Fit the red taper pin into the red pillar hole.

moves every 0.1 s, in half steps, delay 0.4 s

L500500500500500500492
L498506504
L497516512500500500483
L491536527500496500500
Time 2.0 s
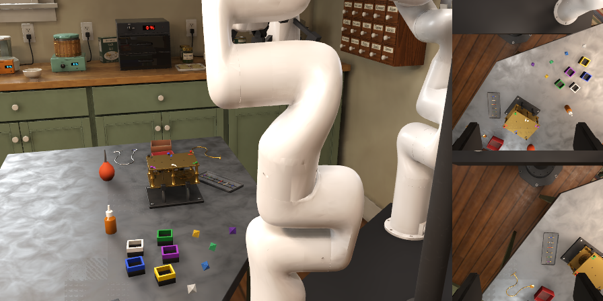C521 R538561557500600500436500423089e637532552 L512542493500600500436500423089e523533407

L486558545500492500491
L480578562500484500500
L477592576500478500490
L476598584502468500500
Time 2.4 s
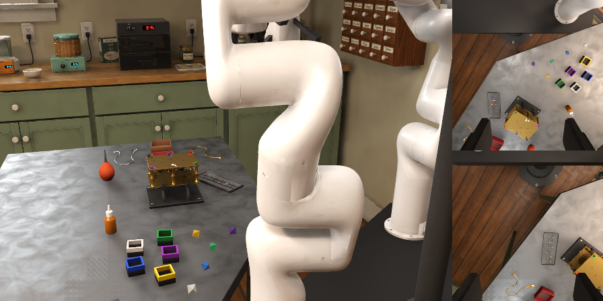C521 R538561557500600500436500423089e637532552 L511544495500600500436500423072e523533407

L474600584502462500491
L474598584502458500500
L474598584502454500491
L474598584502452500500
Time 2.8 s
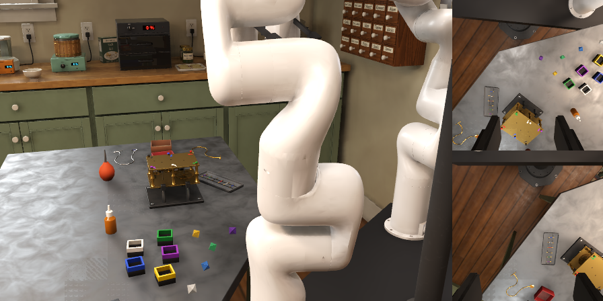C521 R538561557500600500436500423089e637532552 L507559507500600499445499416055e523532410

L474596584502450500490
L474598584502446500500
L474600582502444500491
L476598580502444502500
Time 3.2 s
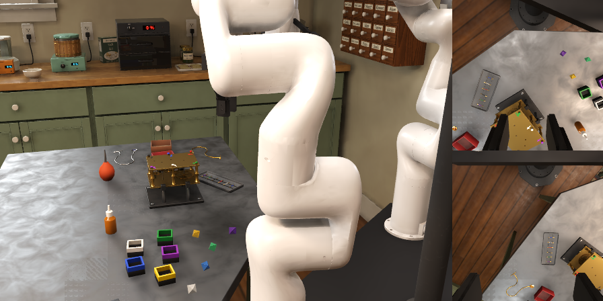C521 R538561557500600500436500423089e637532552 L502578523500600499471499404039e523532420

L476600580502444502491
L479600572502448500500
L480594564504452500500
L481584550504460500500
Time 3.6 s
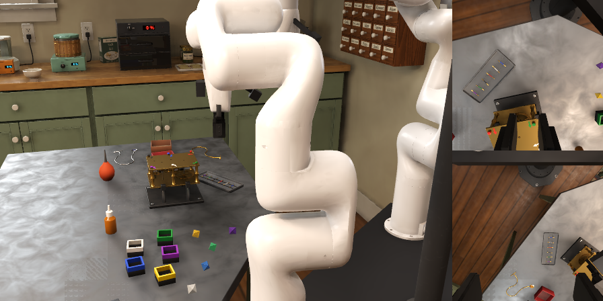C521 R538561557500600500436500423089e637532552 L497597539500600499507499400022e522533434

L488572537502470500500
L492552525502482500500
L497538514502490500500
L499520506
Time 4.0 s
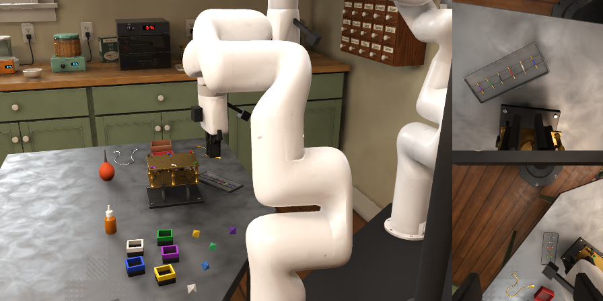C521 R538561557500600500436500423089e637532552 L493616552500600499540499408014e520538449

hold
hold
hold
hold
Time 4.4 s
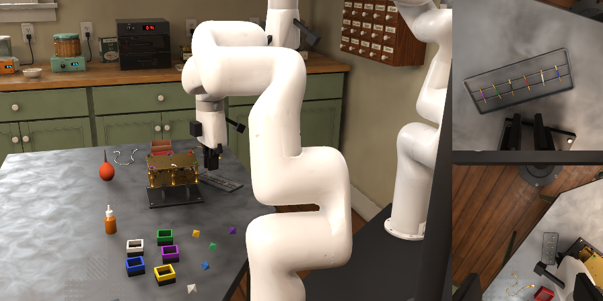C521 R538561557500600500436500423089e637532552 L491626556500600500551499414014e519541456

L500500500
L506504503502498498500
L513510507505490494500
L527516517512474483500
L534520523519458474500
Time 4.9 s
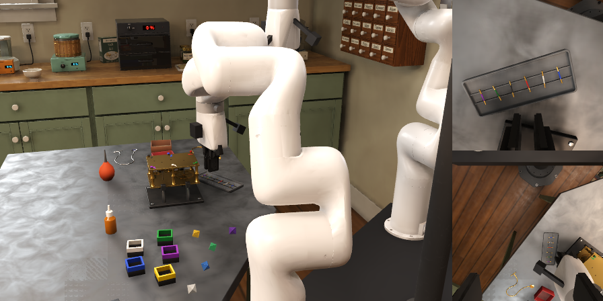C521 R538561557500600500436500423089e637532552 L491627557500600500551500414014e519541456

L530524523523452472500
L524524518522456476500
L515524510516472483500
L508518505511484491500
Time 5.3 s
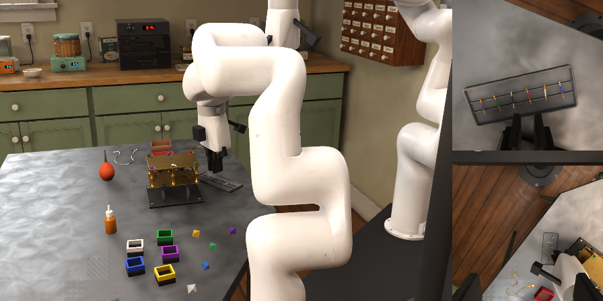C521 R538561557500600500436500423089e637532552 L495629559507600505560500420014e518541456

L502510502
hold
hold
hold
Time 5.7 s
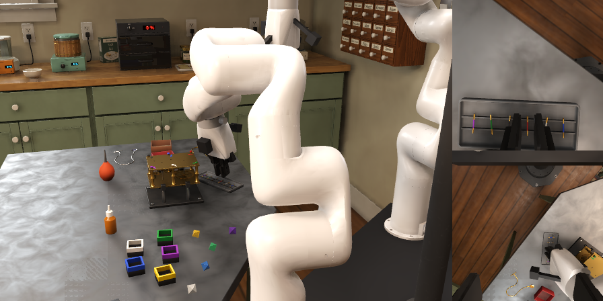C521 R538561557500600500436500423089e637532552 L499633562517596521578500437014e518540454

L500510500500502500500
L498518498500502500496e505504509
L498520498
L500512500
L500504502
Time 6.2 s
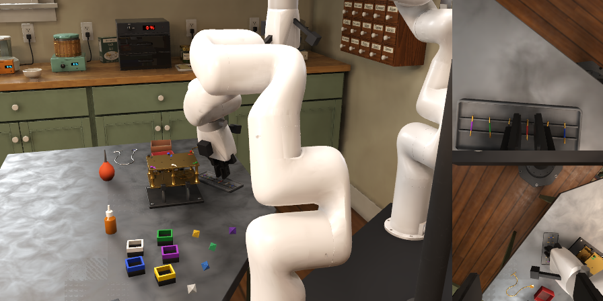C521 R538561557500600500436500423089e637532552 L499634562518596522579500438014e518540453

hold
L500504500
hold
hold
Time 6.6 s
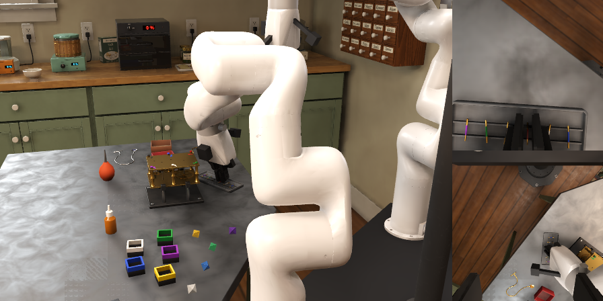C521 R538561557500600500436500423089e637532552 L499637562518596522578500438009e519541454

hold
hold
L500502500
L500500500
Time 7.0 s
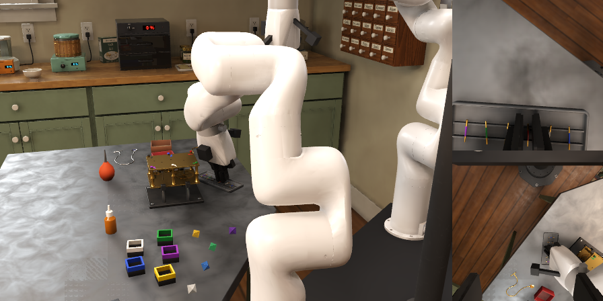C521 R538561557500600500436500423089e637532552 L499638562518596522578500438009e519541455

hold
L500500500500500500491
hold
hold
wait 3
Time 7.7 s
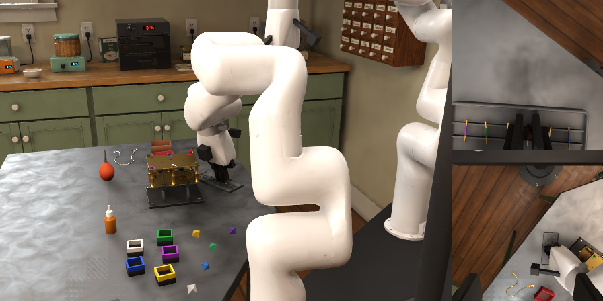C521 R538561557500600500436500423089e637532552 L499638562518596522578500438009e519541455

L500494500
L500486500
L500474500
L498464500498502502500
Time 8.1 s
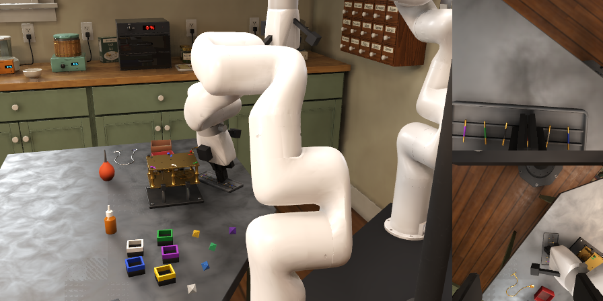C521 R538561557500600500436500423089e637532552 L499638562518596522578500438001e519541455

L494438497498508502500
L490412497496514504500
L480394494493522507500
L475396492489530511500
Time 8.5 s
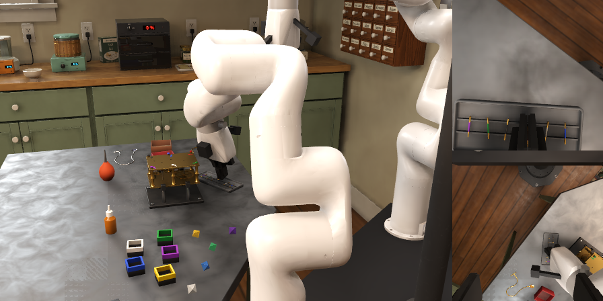C521 R538561557500600500436500423089e637532552 L499634562518596522578500438001e519540454

L465404487485540513500
L455408484484548517500
L451424483486550519500
L451442483488550519500
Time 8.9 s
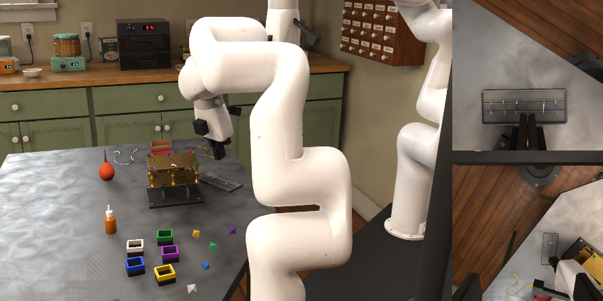C521 R538561557500600500436500423089e637532552 L497618561516597518571501430001e519538450

L453460485490544517500
L459478488490536515500
L469492491495522510500
L478500494497512506500
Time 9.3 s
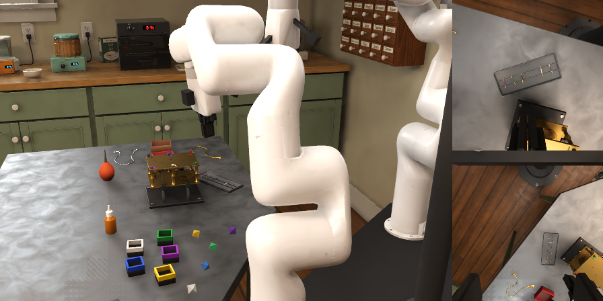C521 R538561557500600500436500423089e637532552 L488601558509599506546501411001e517540453

hold
L496502500500502502500
hold
hold
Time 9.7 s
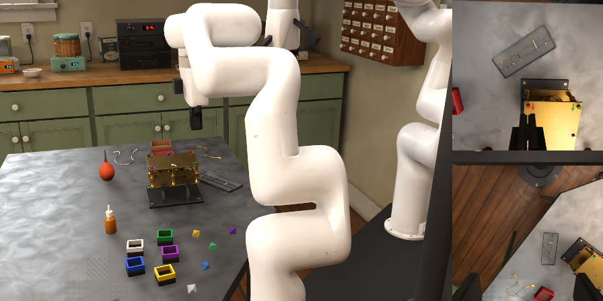C521 R538561557500600500436500423089e637532552 L481597556501600500526500403001e515541455

hold
L508510501500500498500
L516520504500500496500
L526534505503500488500
L527540507506500480500
L522544504507500473500
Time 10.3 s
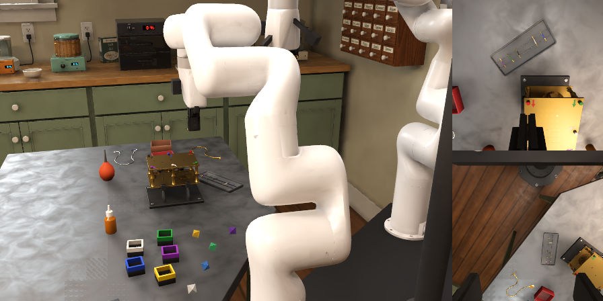C521 R538561557500600500436500423089e637532552 L480597555500600500525500403001e515541455

L516542504507500469500
L508540501507500471500
L502534500506500476500
L496526500506500484500
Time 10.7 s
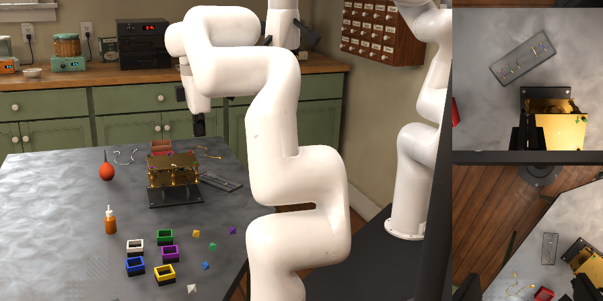C521 R538561557500600500436500423089e637532552 L484602556507600502525500403001e515541455

L492518497
L490508497
L492504497
L492504497
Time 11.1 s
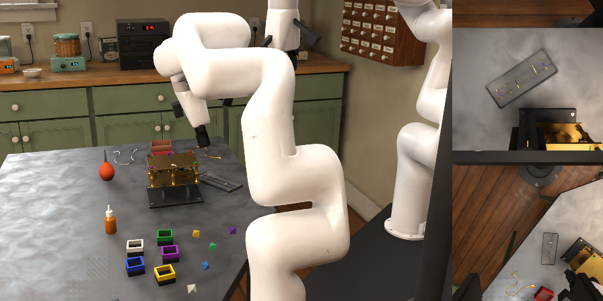C521 R538561557500600500436500423089e637532552 L486610557525597506524500403001e512542455

L492502499
L494502499
L496500500
hold
